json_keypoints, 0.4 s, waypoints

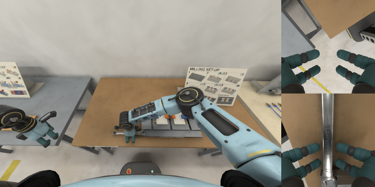R 332 58 0, 0 -8 -100, 100 -2 0, 28, tips 18 -22 109, 19 22 109, -19 22 109, -19 -22 109. L 273 450 162, 0 1 -100, -58 -82 -1, 29, tips 19 23 109, 19 -23 109, -19 -23 109, -19 23 109. Base. Head 0 50. Camera 130 3 667, 64 0 -76, 0 -100 0
{"right": {"points": [332.8, 67.5, 119.8, 308.6, 58.3, 0.3, 356.2, 57.2, 0.2], "thumb": [18.5, -22.0, 109.4], "index": [18.6, 21.9, 109.4], "middle": [-18.6, 21.7, 109.0], "ring": [-18.6, -21.6, 108.9]}, "left": {"points": [272.8, 449.5, 281.5, 259.0, 430.1, 161.4, 287.3, 470.2, 161.7], "thumb": [18.6, 22.7, 108.6], "index": [18.6, -22.6, 108.7], "middle": [-18.6, -22.9, 108.9], "ring": [-18.6, 23.5, 109.0]}, "base": [0.0, 0.0, 0.000], "head": [-0.001, 0.868]}

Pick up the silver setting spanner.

{"right": {"points": [332.7, 66.0, 119.5, 308.4, 56.7, 0.0, 355.9, 55.6, -0.1], "index": [18.6, 21.9, 109.5], "middle": [-18.6, 21.1, 109.3], "ring": [-18.6, -21.7, 108.9]}, "left": {"points": [272.8, 449.9, 281.4, 258.9, 430.3, 161.3, 287.4, 470.7, 161.6], "thumb": [18.6, 23.4, 108.5], "index": [18.6, -23.3, 108.7], "middle": [-18.6, -22.7, 109.0], "ring": [-18.6, 23.9, 108.5]}, "base": [0.0, 0.1, 0.000]}
